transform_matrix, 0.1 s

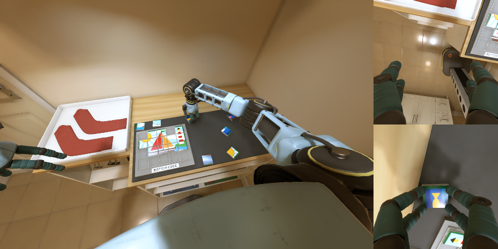R 557 -226 31, 0 0 -100, -99 -15 0, 32, tips 19 -24 130, 19 24 131, -19 25 131, -19 -24 130. L 362 331 282, 0 0 -100, 0 -100 0, 112, tips 19 66 131, 19 -66 131, -19 -66 131, -19 66 131. Base. Camera 120 -25 631, 54 -21 -82, -37 -93 0
right matrix: 0.148 -0.989 0.000 0.557 -0.989 -0.148 0.002 -0.226 -0.002 0.000 -1.000 0.031; gripper: 0.032; thumb: 0.019 -0.024 0.130; index: 0.019 0.024 0.131; middle: -0.019 0.025 0.131; ring: -0.019 -0.024 0.130
left matrix: 1.000 0.000 -0.002 0.362 0.000 -1.000 0.000 0.331 -0.002 0.000 -1.000 0.282; gripper: 0.112; thumb: 0.019 0.066 0.131; index: 0.019 -0.066 0.131; middle: -0.019 -0.066 0.131; ring: -0.019 0.066 0.131
base: 0.000 0.000 0.000

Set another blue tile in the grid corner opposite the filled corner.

right matrix: 0.147 -0.989 -0.002 0.558 -0.989 -0.147 0.003 -0.226 -0.003 0.001 -1.000 0.030; gripper: 0.014; thumb: 0.019 -0.017 0.129; index: 0.019 0.015 0.128; middle: -0.019 0.014 0.128; ring: -0.019 -0.015 0.128
